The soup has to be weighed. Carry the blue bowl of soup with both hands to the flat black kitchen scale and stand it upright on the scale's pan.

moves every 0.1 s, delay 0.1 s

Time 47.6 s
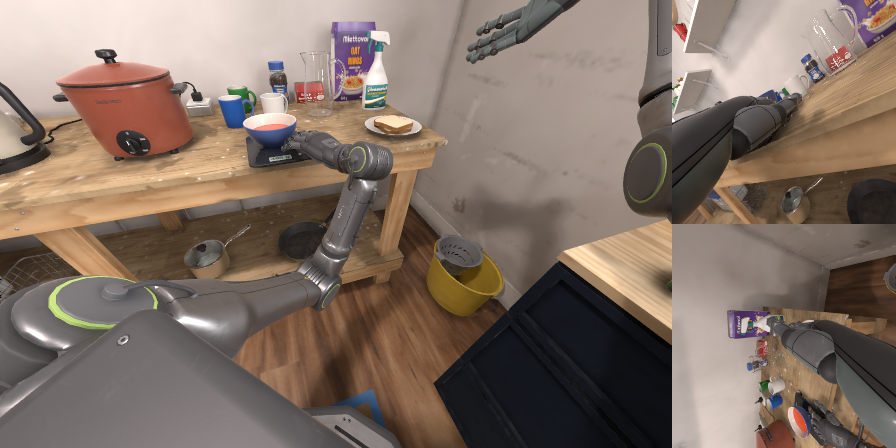C542 R576490417411493545528570566041t581605603i539658629m507670634r474660629l446630616e604528307 L485579405460580545552561440027t582396603i537355636m506345644r476354637l448377619e488624333

hold
hold
hold
hold
hold
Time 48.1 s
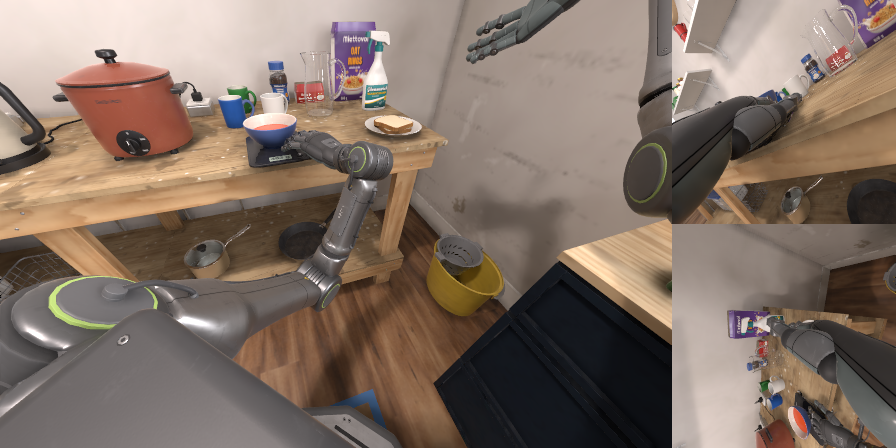C542 R576490417411493545528570566041t581605603i539658629m507670634r474660629l446630616e604528307 L485579405460580545552561440027t582396603i537355636m506345644r476354637l448377619e488624333

hold
Lr501498499
hold
hold
hold
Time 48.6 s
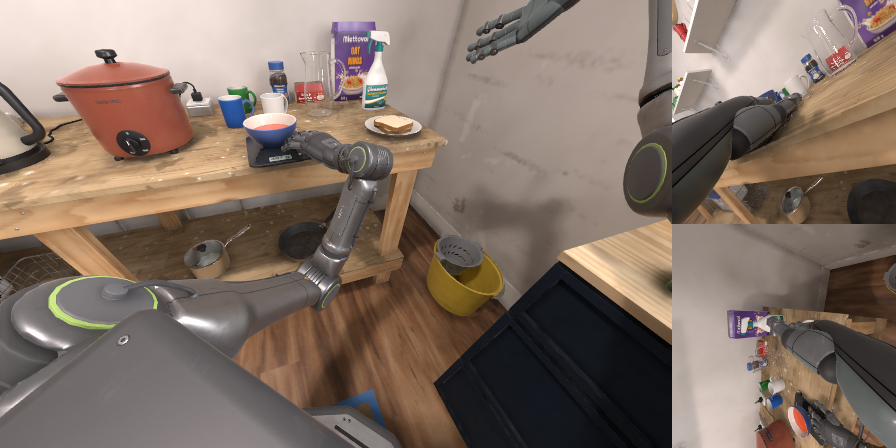C542 R576490417411493545528570566041t581605603i539658629m507670634r474660629l446630616e604528307 L485579405460579545552561440027t582396603i537355636m506345644r477354637l448377619e488624333

Lr500498500
hold
L503498498
L507498496
L518495493506499498500r499499499
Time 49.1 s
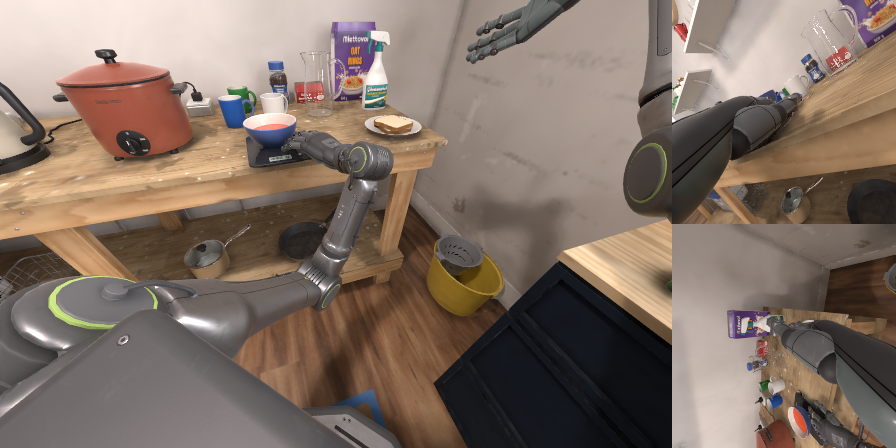C542 R576490417411493545528570566041t581605603i539658629m507670634r474660629l446630616e604528307 L485579404460579545552561440027t582396603i537355636m506345644r477354638l448377619e488624333

L529492492513497496500r499501500
L534489494519495495500
L534489497522494495500r500501500
L528494501523494496500
L523500503523494496500
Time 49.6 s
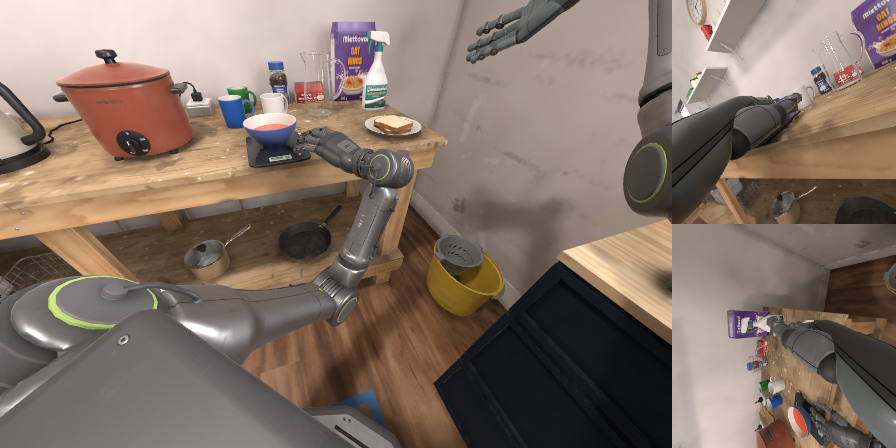C542 R576490417411493545528570566041t581605603i539658629m507670634r474660629l446630616e603528307 L495575403461572557558568455028t582395603i537355636m507345644r476354638l448377619e500625324

L518507505523493497500
L514511506522493498500
L510510508521494498500
L507507509519496498500
L502502508513498499500
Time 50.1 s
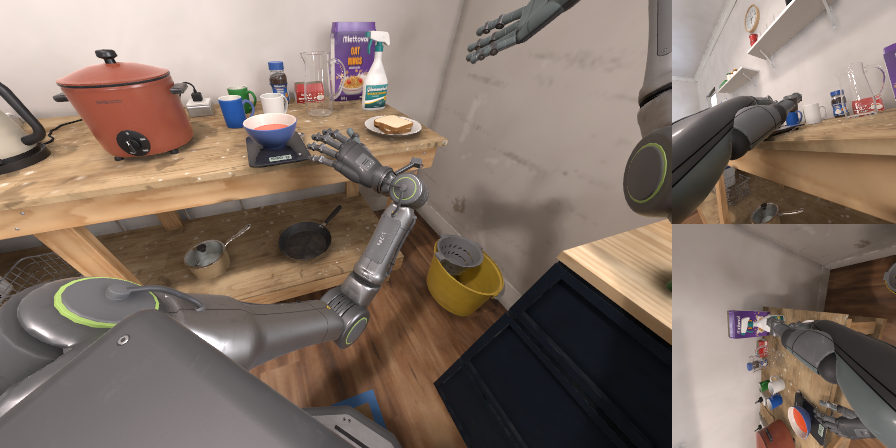C542 R576490417411493545528570566041t581605603i539658629m507670634r474660629l446630616e603528307 L503577406456552573564576485028t582396603i537355636m507345644r476354637l448377619e504628314

L497500507507499499500
L494499506
L492499506
L491499506
L490499506
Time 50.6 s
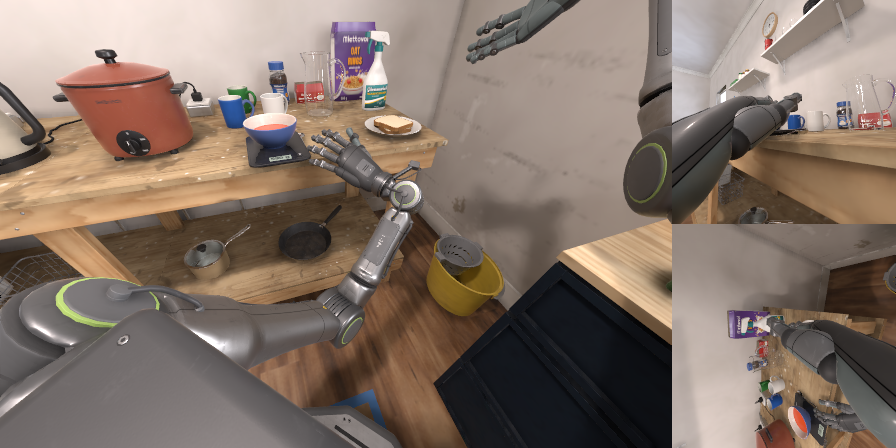C542 R576490417411493545528570566041t581605603i539658629m507670634r474660629l446630616e603528307 L503578410455543578565576495028t582396603i537355636m507345644r476354637l448377619e501630315

L489499508
L487499510
L483499514
L480500516
L479501517
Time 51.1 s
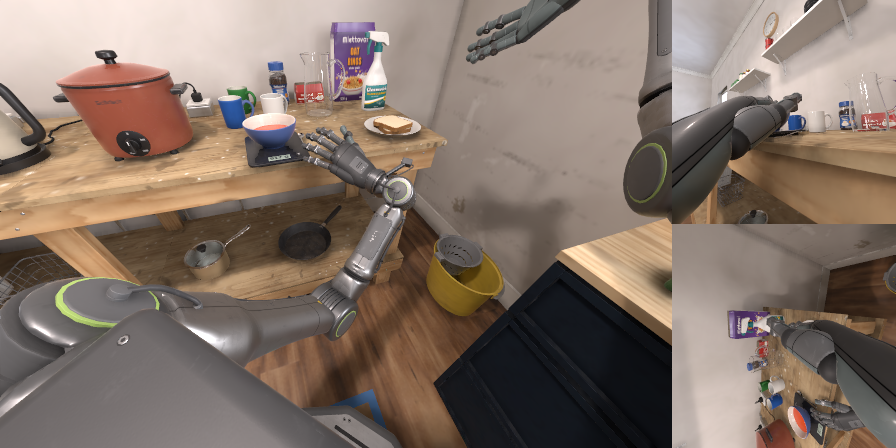C542 R573490417411493546528570566041t581605603i539658629m507670634r474660629l446630616e600528308 L495577414454543578564576496028t582396603i537355636m507345644r476354637l447375618e494630321

L480501516
R498499499 L483501514l501502502
L486501512l501503502
L489501509
L492501507
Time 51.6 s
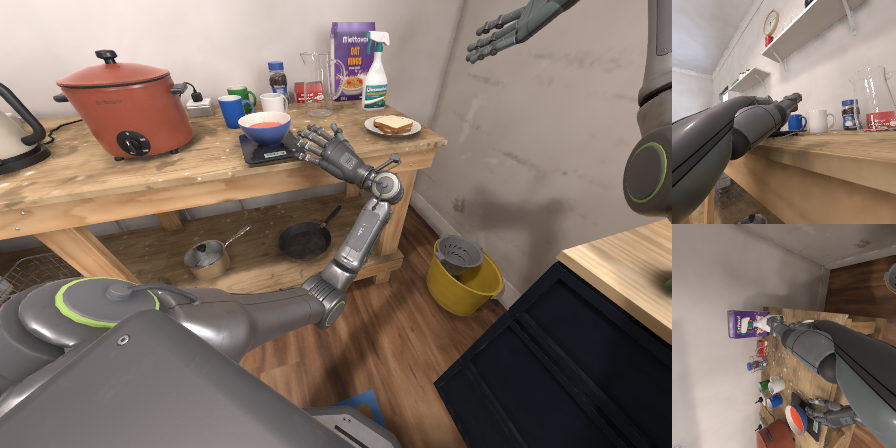C542 R573490417411493546528570566041t581605603i539658629m507670634r474660629l446630616e600528308 L489577420453542577564577497028t582396603i537355636m507345644r476354637l447375618e488630326

R498499499 Ll501503502
hold
hold
hold
hold
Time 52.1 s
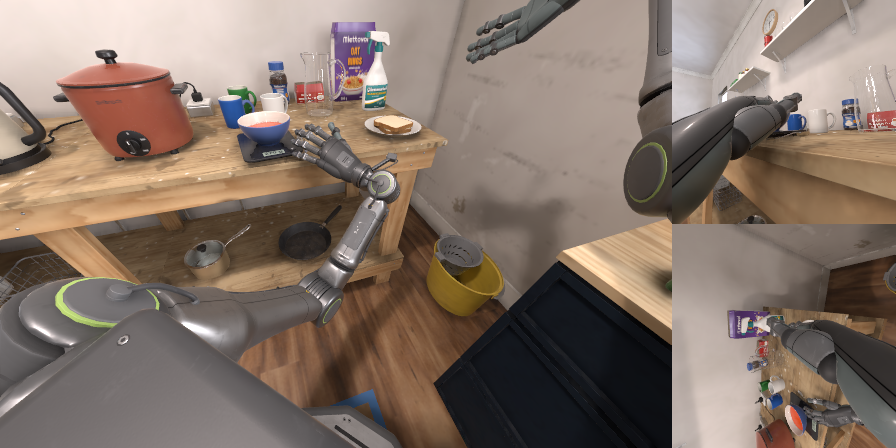C541 R576490417411493545528570566041t581605603i539658629m507670634r474660629l446630616e603528307 L490577420453543577564577497028t582396603i537355636m507345644r476354637l448376619e489629326

L498500501l500503501
Ll500503501
L499500500
R499499499
hold
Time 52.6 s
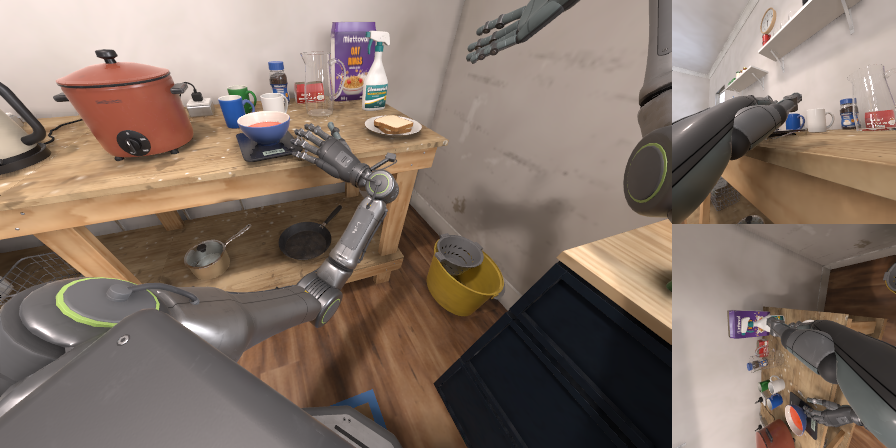C542 R576490417411493545528570566041t581605603i539658629m507670634r474660629l446630616e603528307 L490577421454543578564576495028t582396603i537355636m507345644r476354637l448377619e488630326

hold
R499499498
Ll499499500
Ll500498499
Ll500498499
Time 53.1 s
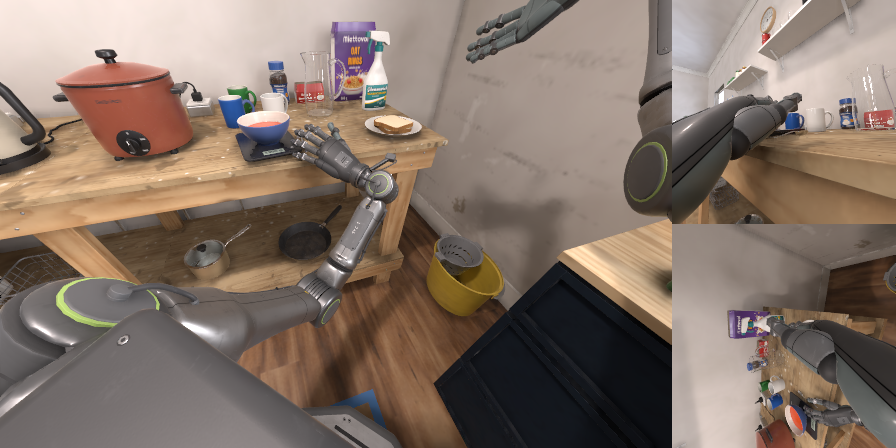C542 R576490417411493545528570566041t581605603i539658629m507670634r474660629l446630616e603528307 L490578421455543578565576495028t582396603i537355636m507345644r476354637l448379620e488630326

hold
hold
hold
hold
hold
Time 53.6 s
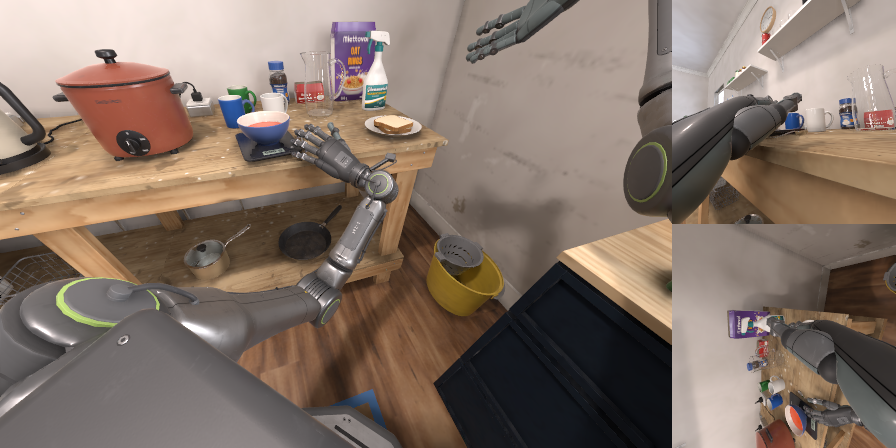C542 R576490417411493545528570566041t581605603i539658629m507670634r474660629l446630616e603528307 L490578421455543578565576495028t582396603i537355636m507345644r476354637l448377619e488630326

hold
hold
hold
hold
hold
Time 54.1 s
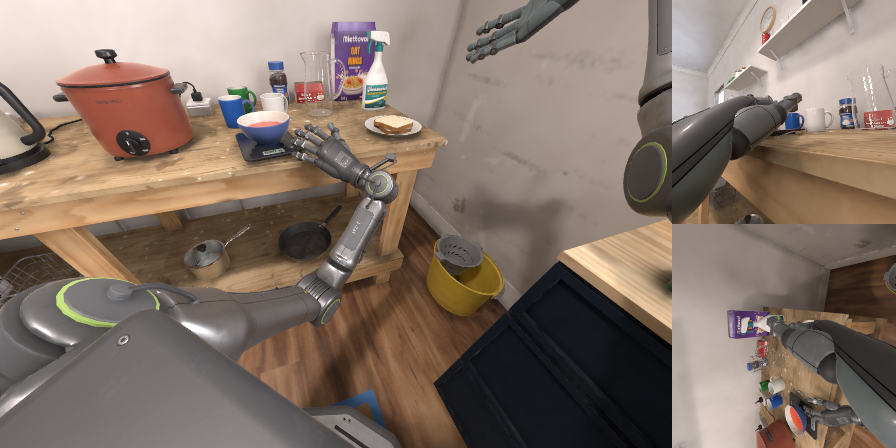C542 R576490417411493545528570566041t581605603i539658629m507670634r474660629l446630616e603528307 L490578421455543578565576495028t582396603i537355636m507345644r476354637l448377619e488630326

hold
hold
hold
hold
hold
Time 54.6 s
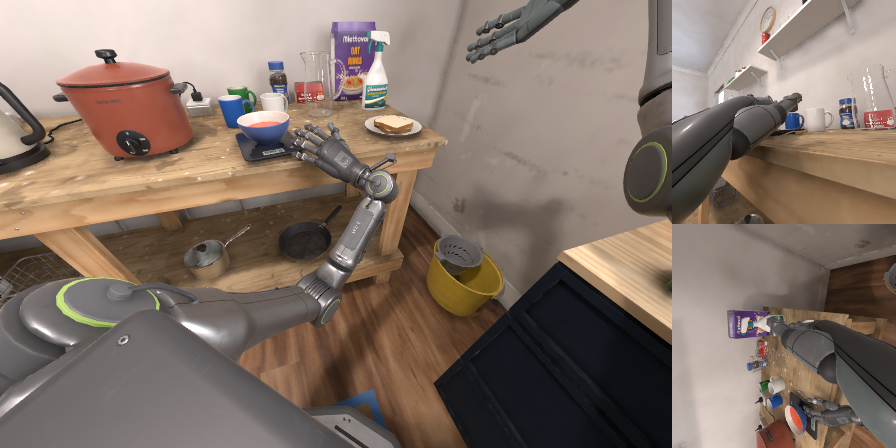C542 R576490417411493545528570566041t581605603i539658629m507670634r474660629l446630616e603528307 L490578421455543578565576495028t582396603i537355636m507345644r476354637l448377619e488630326

hold
hold
hold
hold
hold
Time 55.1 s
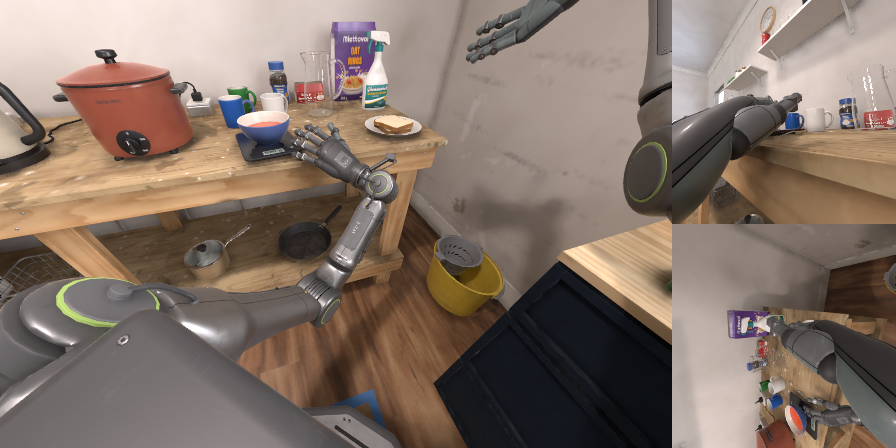C542 R576490417411493545528570566041t581605603i539658629m507670634r474660629l446630616e603528307 L490578421455543578565576495028t582396603i537355636m507345644r476354637l448377619e488630326

hold
hold
hold
hold
hold
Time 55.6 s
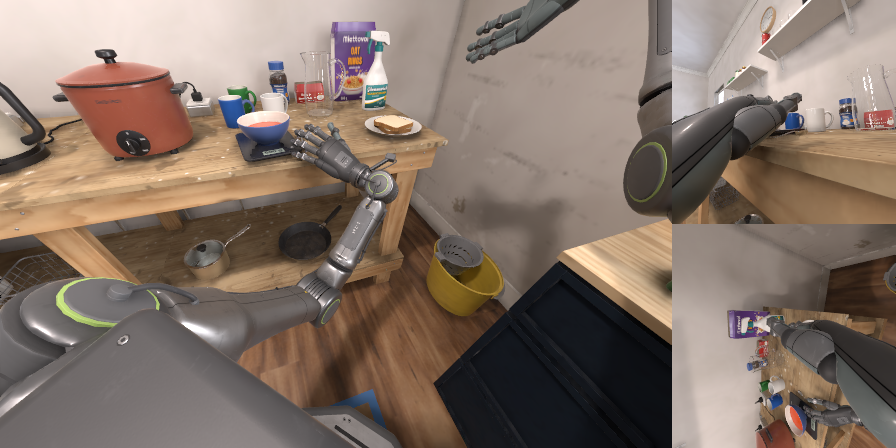C542 R576490417411493545528570566041t581605603i539658629m507670634r474660629l446630616e603528307 L490578421455543578565576495028t582396603i537355636m507345644r476354637l448377619e488630326

hold
hold
hold
hold
hold
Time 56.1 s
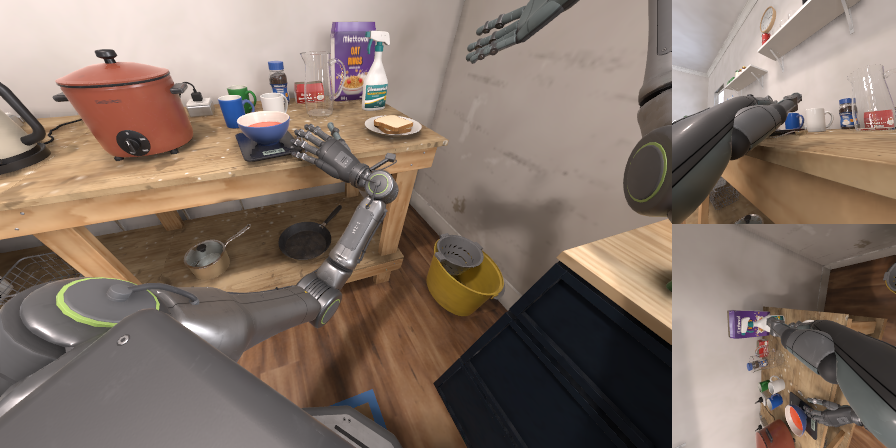C542 R576490417411493545528570566041t581605603i539658629m507670634r474660629l446630616e603528307 L490578421455543578565576495028t582396603i537355636m507345644r476354637l448377619e488630326

hold
hold
hold
hold
hold
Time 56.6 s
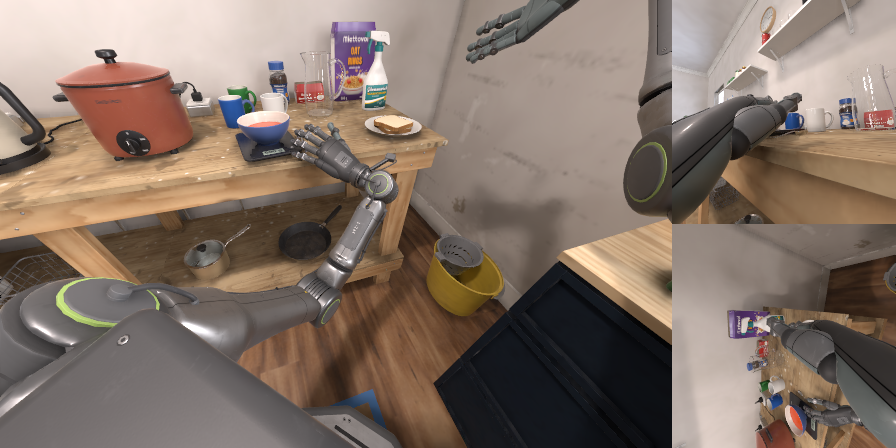C542 R576490417411493545528570566041t581605603i539658629m507670634r474660629l446630616e603528307 L490578421455543578565576495028t582396603i537355636m507345644r476354637l448377619e488630326

hold
hold
L504498495
L510496492
L524491490499499501500
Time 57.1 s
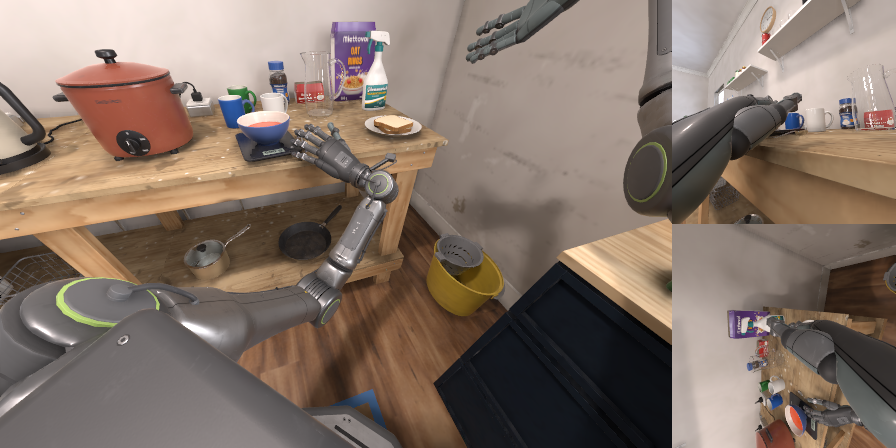C542 R576490417411493545528570566041t581605603i539658629m507670634r474660629l446630616e603528307 L490578420455543578565576495028t582396603i537355636m507345644r476354637l448377619e488630326

R500499497 L536486491498498503500
L546483492498498502500
L549482493498498501500
L550481493499499499500
L550480493501501498500
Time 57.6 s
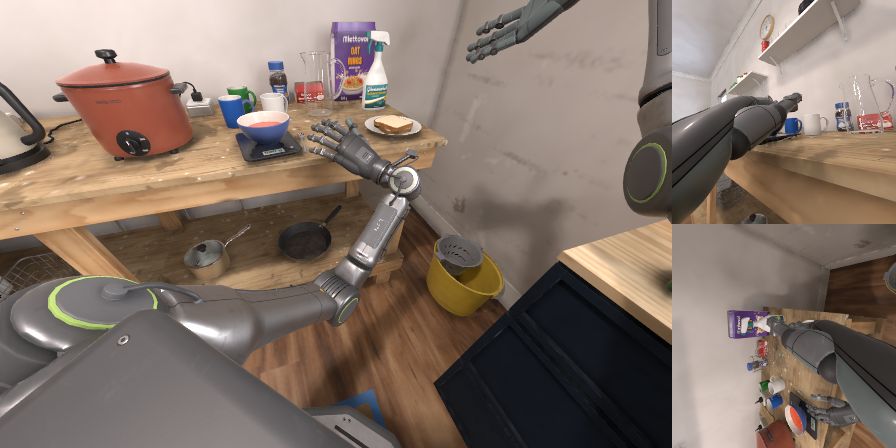C542 R576490417411493545528570566041t581605603i539658629m507670634r474660629l446630616e603528307 L504573417452544576563577495028t582396603i537355636m507345644r476354637l448377619e501623324

L548481492502502498500
L545483493
L536487494501502499500
L526490496501502499500
L514494497
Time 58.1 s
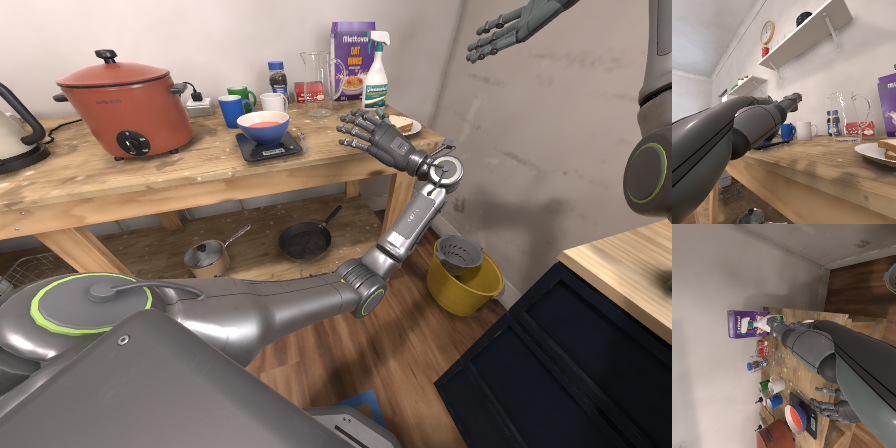C542 R573490417411493546528570566041t581605603i539658629m507670634r474660629l446630616e600528308 L522566416454544577564576495028t582396603i537355636m507345644r476354637l448377619e511612325

hold
hold
hold
hold
hold
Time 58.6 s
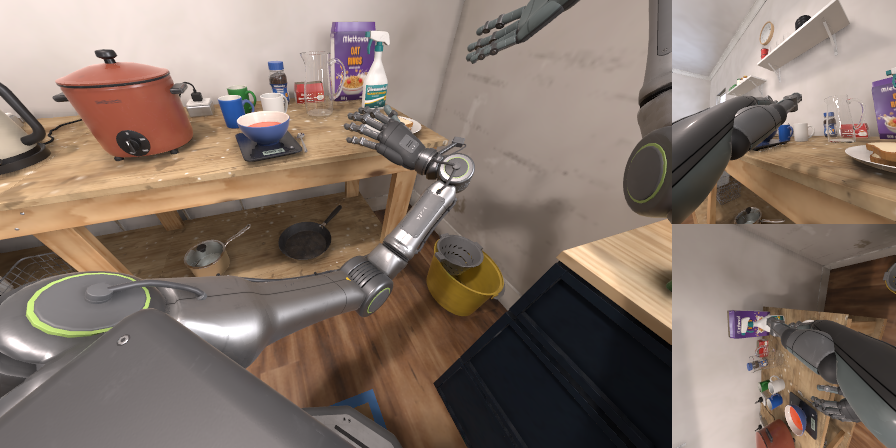C542 R573490417411493546528570566041t581605603i539658629m507670634r474660629l446630616e600528308 L525565415455543578565576495028t582396603i537355636m507345644r476354637l448377619e513610325

hold
L498499500
hold
hold
hold
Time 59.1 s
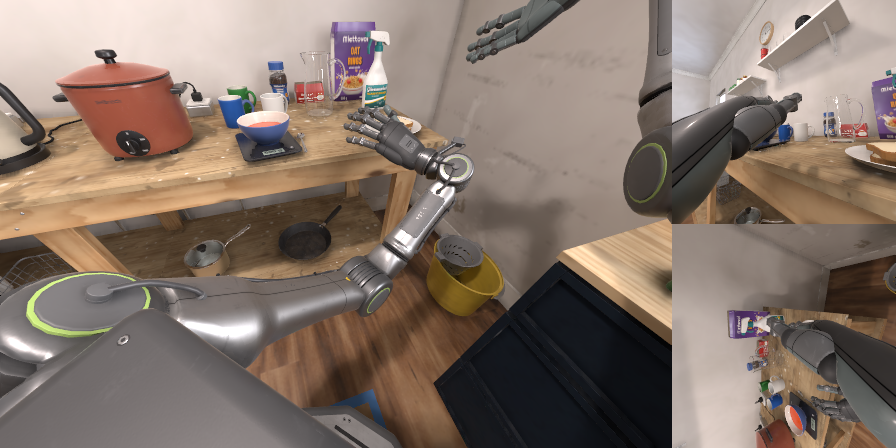C542 R573490417411493546528570566041t581605603i539658629m507670634r474660629l446630616e600528308 L525565415455543578565576495028t582396603i537355636m507345644r476354637l448377619e513610325

hold
hold
hold
hold
hold
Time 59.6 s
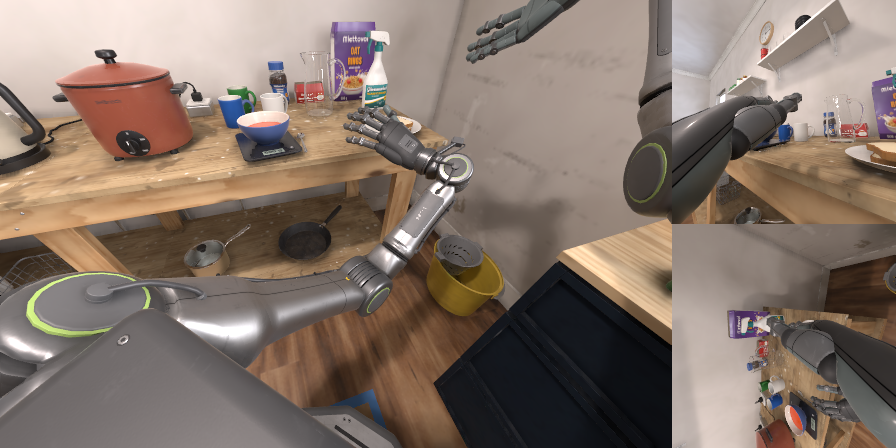C542 R573490417411493546528570566041t581605603i539658629m507670634r474660629l446630616e600528308 L525565415455543578565576495028t582396603i537355636m507345644r476354637l448377619e513610325

hold
hold
hold
hold
hold
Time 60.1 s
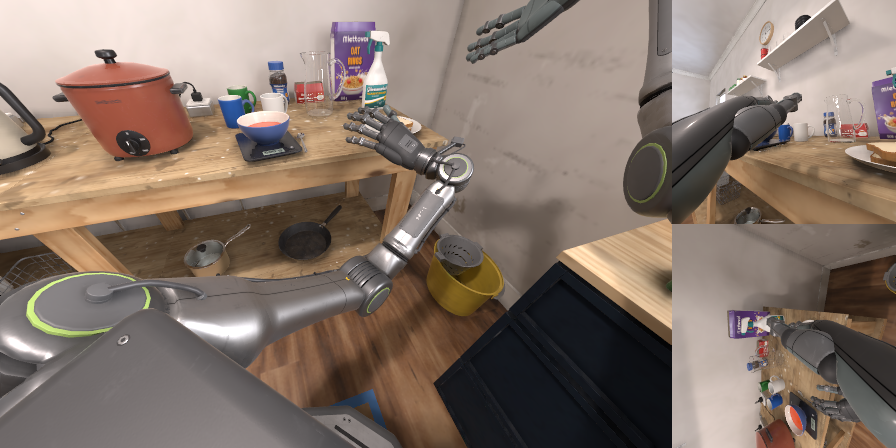C542 R573490417411493546528570566041t581605603i539658629m507670634r474660629l446630616e600528308 L525565415455543578565576495028t582396603i537355636m507345644r476354637l448377619e513610325

hold
hold
hold
hold
hold
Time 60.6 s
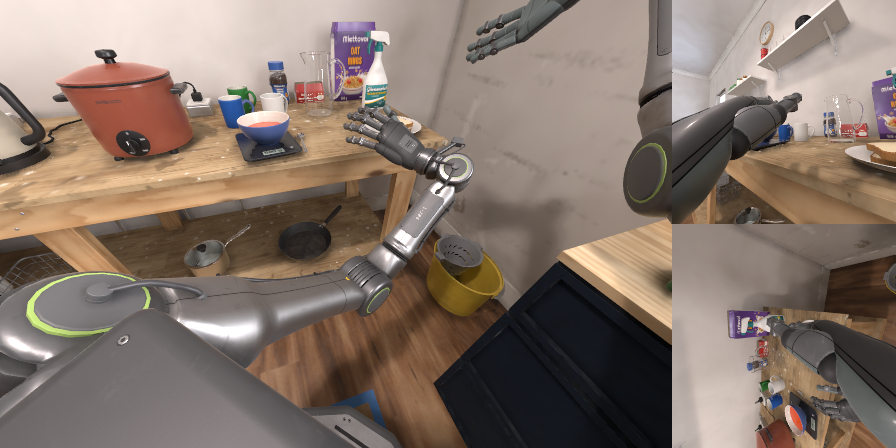C542 R573490417411493546528570566041t581605603i539658629m507670634r474660629l446630616e600528308 L525565415455543578565576495028t582396603i537355636m507345644r476354637l448377619e513610325

hold
hold
hold
hold
hold
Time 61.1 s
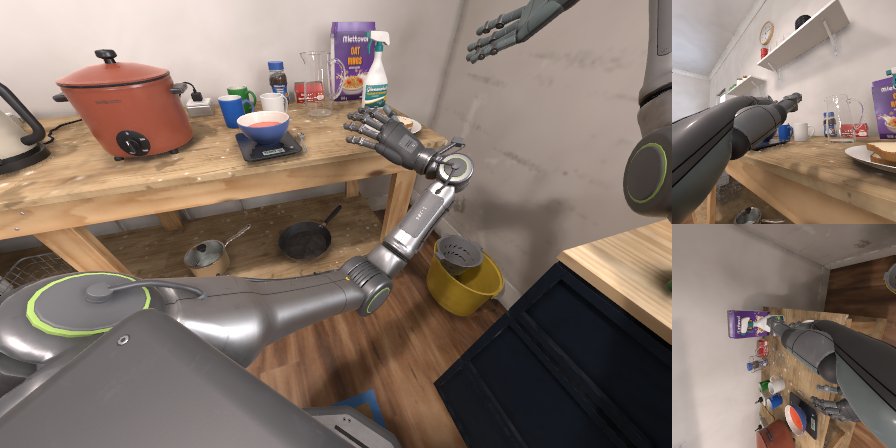C542 R573490417411493546528570566041t581605603i539658629m507670634r474660629l446630616e600528308 L525565415455543578565576495028t582396603i537355636m507345644r476354637l448377619e513610325

hold
hold
hold
hold
hold
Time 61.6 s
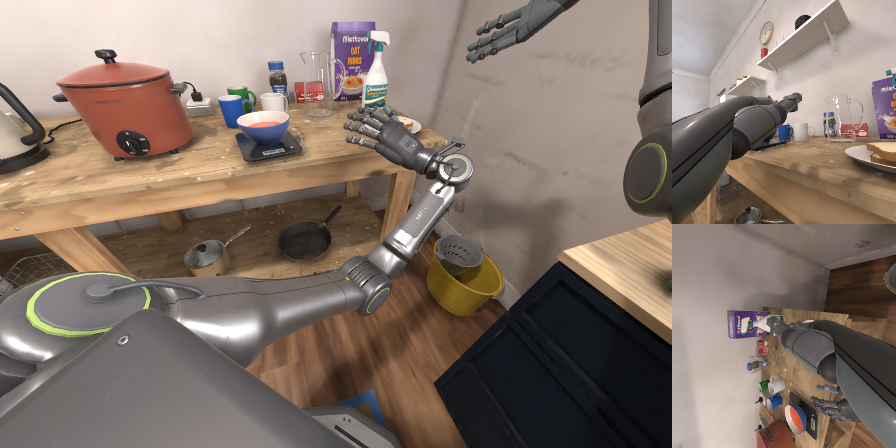C542 R573490417411493546528570566041t581605603i539658629m507670634r474660629l446630616e600528308 L525565415455543578565576495028t582396603i537355636m507345644r476354637l448377619e513610325

hold
hold
hold
hold
hold
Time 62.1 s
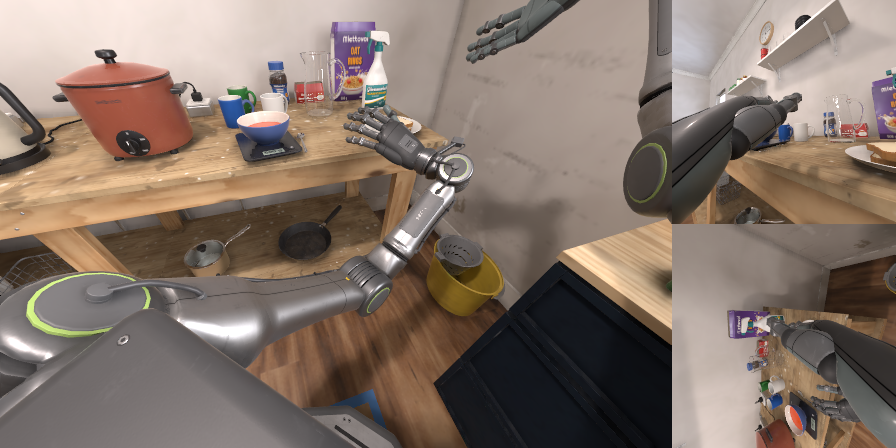C542 R573490417411493546528570566041t581605603i539658629m507670634r474660629l446630616e600528308 L525565415455543578565576495028t582396603i537355636m507345644r476354637l448377619e513610325

hold
hold
hold
hold
hold
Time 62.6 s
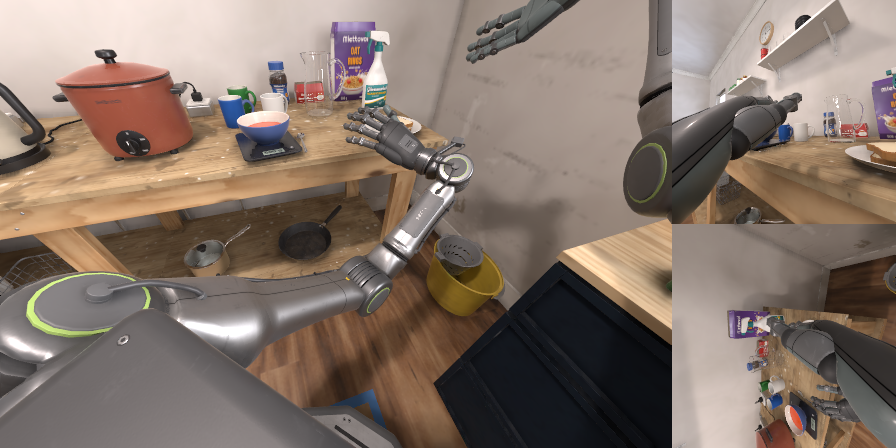C542 R573490417411493546528570566041t581605603i539658629m507670634r474660629l446630616e600528308 L525565415455543578565576495028t582396603i537355636m507345644r476354637l448377619e513610325

hold
hold
hold
hold
hold
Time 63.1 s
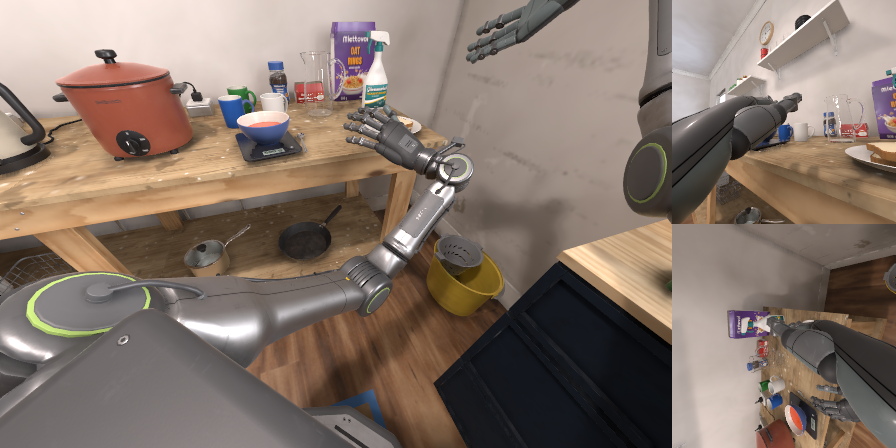C542 R573490417411493546528570566041t581605603i539658629m507670634r474660629l446630616e600528308 L525565415455543578565576495028t582396603i537355636m507345644r476354637l448377619e513610325

hold
hold
hold
hold
hold
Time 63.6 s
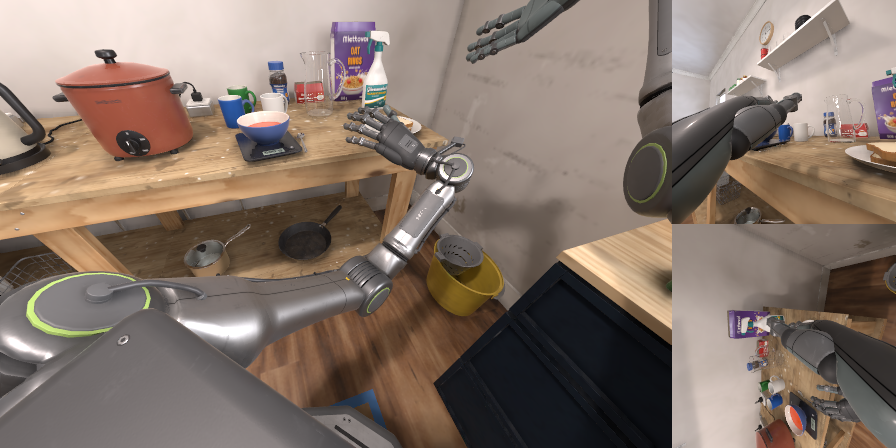C542 R573490417411493546528570566041t581605603i539658629m507670634r474660629l446630616e600528308 L525565415455543578565576495028t582396603i537355636m507345644r476354637l448377619e513610325

hold
hold
hold
hold
hold
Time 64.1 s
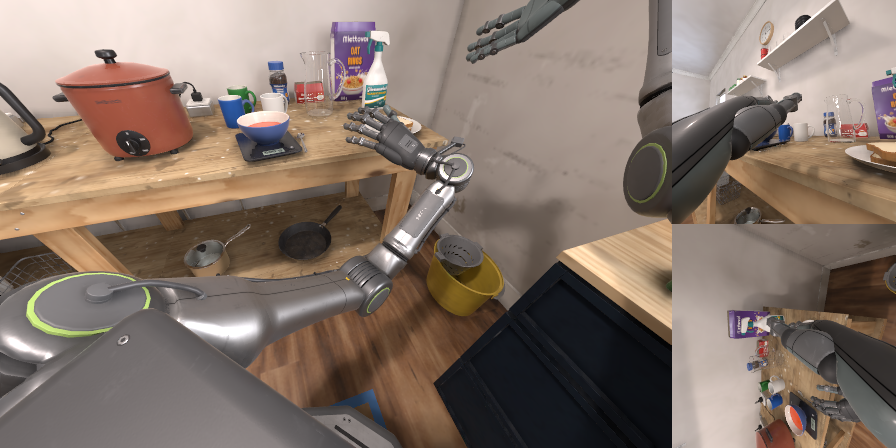C542 R573490417411493546528570566041t581605603i539658629m507670634r474660629l446630616e600528308 L525565415455543578565576495028t582396603i537355636m507345644r476354637l448377619e513610325

hold
hold
hold
hold
hold
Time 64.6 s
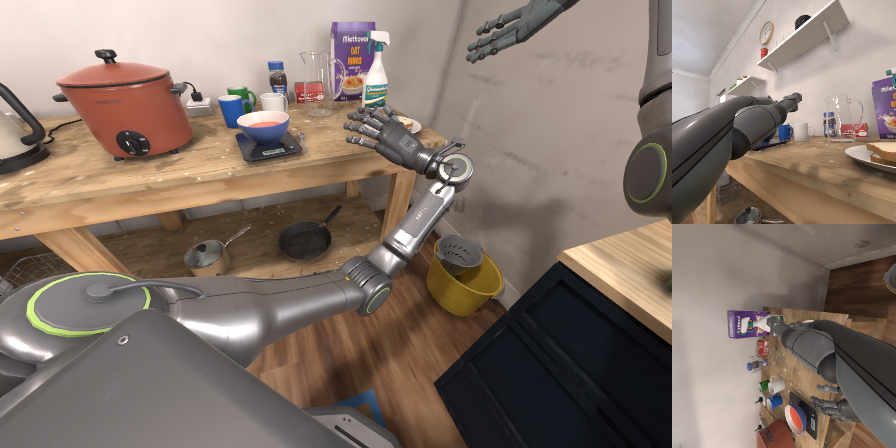C542 R573490417411493546528570566041t581605603i539658629m507670634r474660629l446630616e600528308 L525565415455543578565576495028t582396603i537355636m507345644r476354637l448377619e513610325

hold
